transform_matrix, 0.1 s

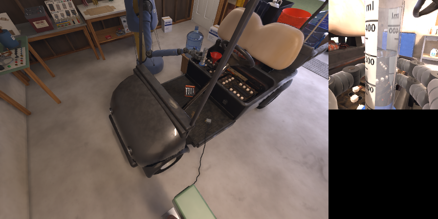R 924 -661 767, 92 -39 0, -39 -92 0, 50, tips 0 -40 177, 15 32 178, -15 33 178. Base. Camera 685 -2346 1822, -10 58 -81, 99 16 0
matrix: 0.001 -0.388 0.922 0.924 -0.001 -0.922 -0.388 -0.661 1.000 -0.001 -0.001 0.767; gripper: 0.050; thumb: 0.000 -0.040 0.177; index: 0.015 0.032 0.178; middle: -0.015 0.033 0.178
base: 0.000 0.000 0.000

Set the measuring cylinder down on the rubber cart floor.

matrix: 0.002 -0.431 0.902 0.887 -0.003 -0.902 -0.431 -0.706 1.000 -0.002 -0.003 0.761; gripper: 0.035; thumb: 0.000 -0.012 0.169; index: 0.015 0.009 0.171; middle: -0.015 0.009 0.171
